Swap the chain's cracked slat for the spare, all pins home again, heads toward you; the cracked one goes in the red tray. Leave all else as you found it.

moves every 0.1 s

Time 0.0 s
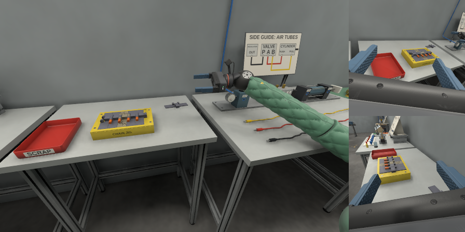C530 R521545406400507506504478598110e662587324 L374529303529507595596501471110e333638202

R500498499 L500499499
B497501498
B488505492
R500498497 B476510485
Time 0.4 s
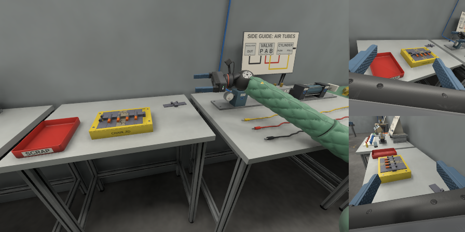C530 R521546406400507506504479598110e661587324 L374530302529508595596501471110e333638201

B465516478
B456520472
B448523467
B444525464
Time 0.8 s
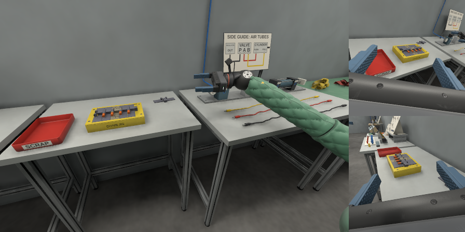C530 R521545406400507506504478598110e661587328 L374529302529507595596501471110e333638203

B441527462
B440528461
B442526463
B448523467
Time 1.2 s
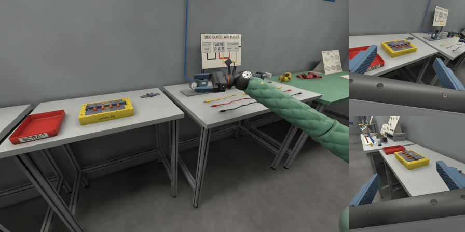C530 R521545406400507506504478597110e662587324 L374529303529507595596501471110e333638202

B456520472
B466515478
B477510485
B489504493
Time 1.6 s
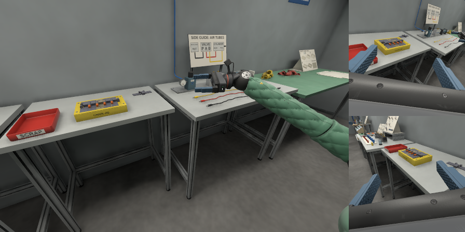C530 R521545407400507506504478598110e661588326 L373530304529507595596501471110e333638203

hold
hold
hold
hold
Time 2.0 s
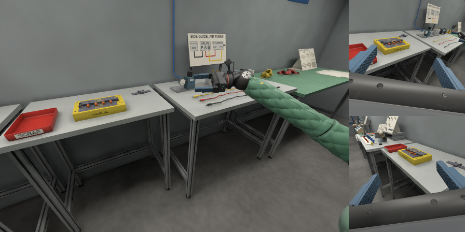C530 R521545406400507506504479598110e662587323 L374530303529508595596501471110e333638201

hold
hold
hold
hold
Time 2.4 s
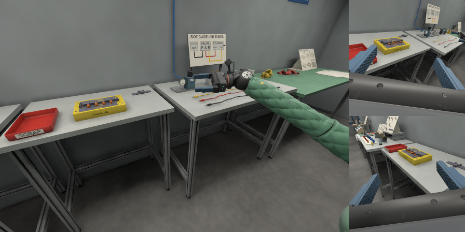C530 R521545406400507506504478598110e662587324 L374529303529507595596501471110e333638202

hold
hold
R494499500499502499497
R486499501498503498489
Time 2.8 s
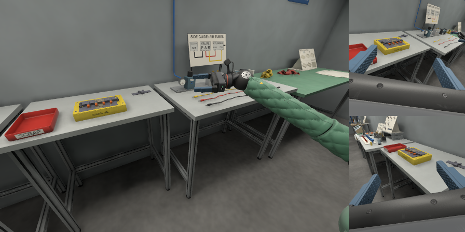C530 R520545406401508507505479598110e662587324 L374529303529507595596501471110e333638202

R473498503497506497500
R462499506495510495483
R454500507494512494500e474496532
R448499507493513494489e463507539
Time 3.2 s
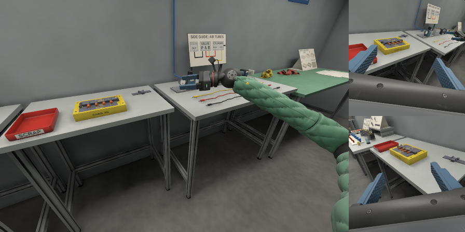C530 R502546409403516519517486597080e655584333 L374529303529507595596501471110e333638202

R445500509492514493500e458503543
R445499509492515493490
R444499508492515493500
R445500508492515493489
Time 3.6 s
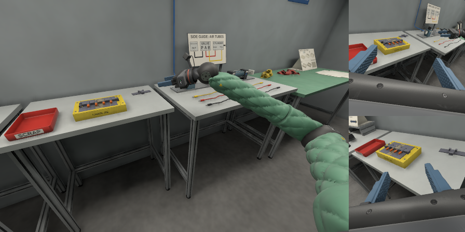C530 R479546413411529536536494593059e638583350 L374529303529507595596501471110e333638202

R444500509492515493500
R446500508492515493490
R447500508492515493500
R447500508492515492489
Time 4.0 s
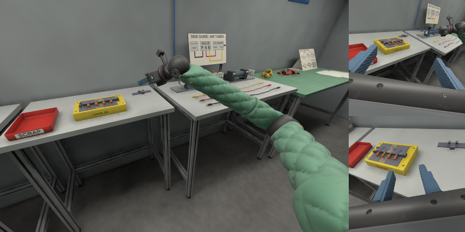C530 R456547416424542549554500584038e612581366 L374529303529507595596501471110e333638201

R448500507493514492500
R448500507493514493492e428482526
R447503507492515493500
R450507507492515493500
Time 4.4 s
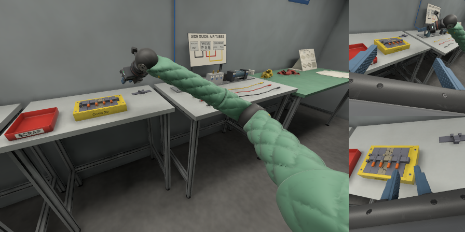C530 R434548420440556557570502572028e584573377 L374529303529507595596500471110e333638202

R452514506493514493500
R455521506493513494500
R456527505493512494500
R457530505494512494497
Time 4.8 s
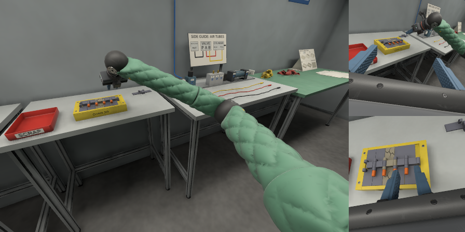C530 R415558422456566560582502558028e558570380 L374529303529507595596501471110e333637202

R462528504495511495500
R467525503495509496500
R477517502496507497500
R487509501498504498500
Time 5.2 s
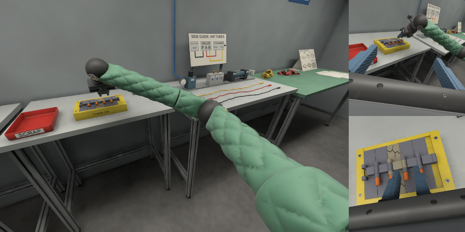C530 R402568423467573561588500547025e540570379 L375529302529507595596501471110e334637202

R495503501499502499500
R499501500
hold
R501499499
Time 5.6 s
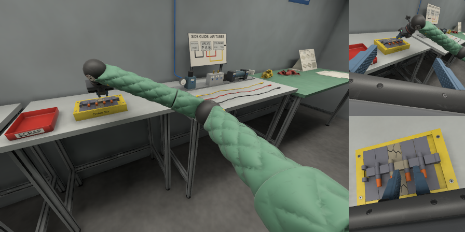C530 R401569424468573560589500547025e537570378 L375529302529507595596501471110e334637202

hold
hold
R502497499
R503496499
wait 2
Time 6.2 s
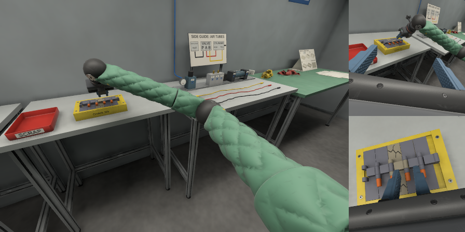C530 R401568424468573560589500547025e537570379 L375529302529507595596501471110e334637202

hold
R500504499
R499510500
R498517500
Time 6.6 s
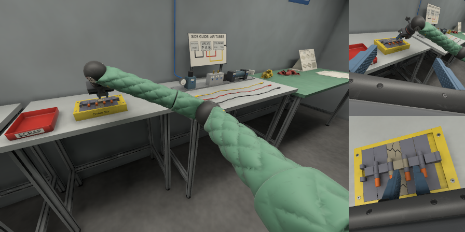C530 R401571424468573560589500546025e537571378 L375529302529507595596501471110e334637202

R497521500
R498519500
R500513500
R502505500
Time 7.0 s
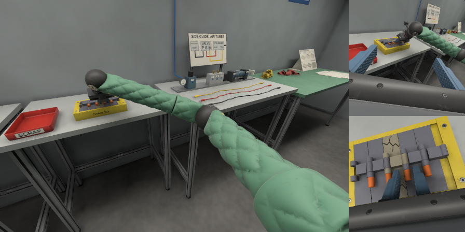C530 R400579424468573560589500547025e537575378 L375529302529507595596501471110e334637202

R502501499
hold
R501499499500500500475
hold
hold
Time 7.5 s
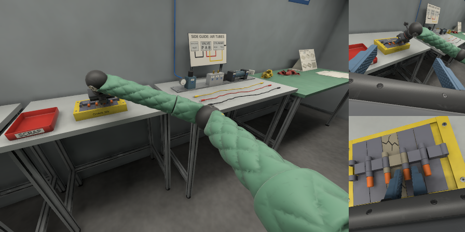C530 R400580424468573560589500546012e537576378 L375529302529507595596501471110e334637202

hold
hold
R502498496
R505498492
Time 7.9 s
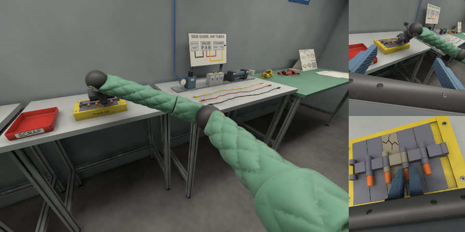C530 R400580423468573560589500546011e538576378 L375529302529507595596501471110e334637202

R508498487
R510498483
R509498483
R508498486
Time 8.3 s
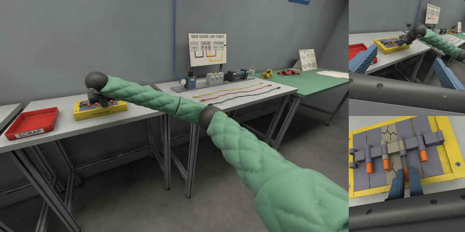C530 R403579418468573561589500547011e541577378 L375529302529507595596501471110e333637202

R505499492
hold
hold
R501498499500500500515
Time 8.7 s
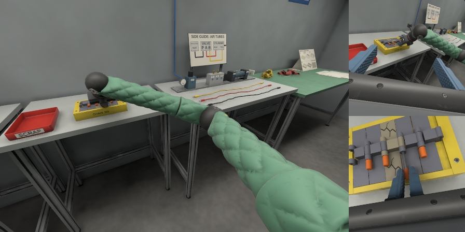C530 R404580416468573560589500546011e542577378 L375529303529507595596501471110e334637202

hold
hold
hold
R501497499
R501493499
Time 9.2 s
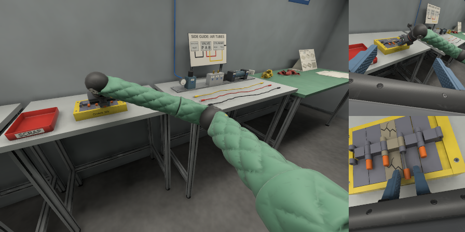C530 R404579416469573560589500546026e542577378 L375529302529507595596501471110e334637202

R499489500
R489486503
R478488507
R472495509
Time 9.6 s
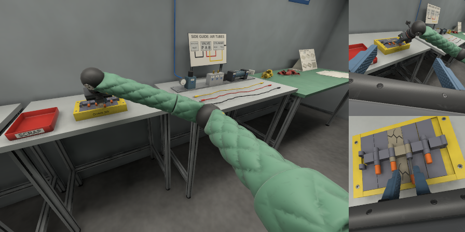C530 R399575417469573560589500546026e536574378 L374529302529507595596501471110e333637202

R473502508
R483508505
R495510501
R501508500
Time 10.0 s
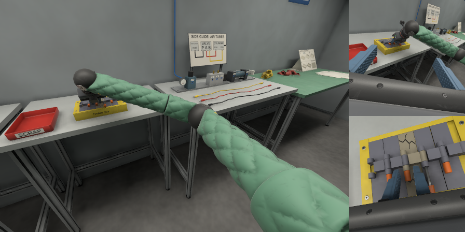C530 R391578420469573560589500546026e529574377 L375529303529507595596501471110e334637202

R502503499
hold
hold
R501498499500500500474
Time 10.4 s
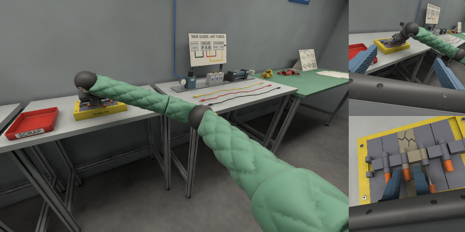C530 R391580420469573560589500546026e529575377 L375529302529507595596501471110e334637202

hold
hold
hold
hold
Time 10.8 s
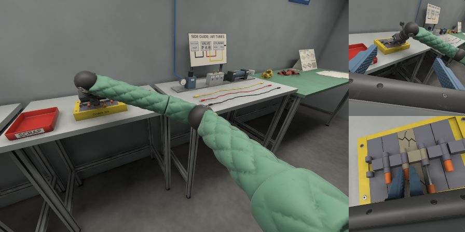C530 R391580419469573560589500546011e529575377 L375529302529507595596501471110e334637202

R503498496
R505498492
R509498486
R511498481
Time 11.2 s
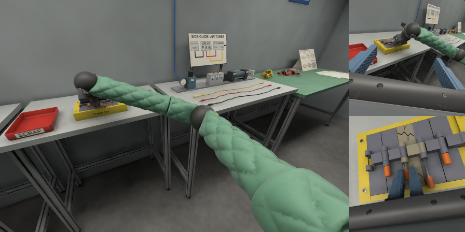C530 R394579415469573560589500546011e531575377 L375529302529507595596501471110e334637202

R511498479
R511498481
R508499486
R504498492
